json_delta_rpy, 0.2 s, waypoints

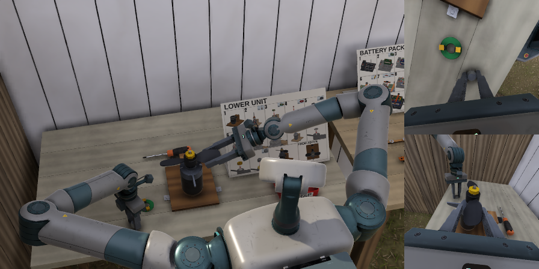R 558 63 1035, 12 90 -42, 99 -13 0, 54. L 489 365 855, 0 0 -100, -91 -42 0, 27. Camera -557 356 2287, 69 -17 -70, -27 -96 -3

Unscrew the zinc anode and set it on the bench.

{"right": {"position": {"x": 0.2, "y": 0.1, "z": 0.0}}, "left": {"position": {"x": 0.3, "y": 0.0, "z": -1.1}, "rotation": {"roll": -0.1, "pitch": 0.1, "yaw": 0.1}, "grip": 0.31}}
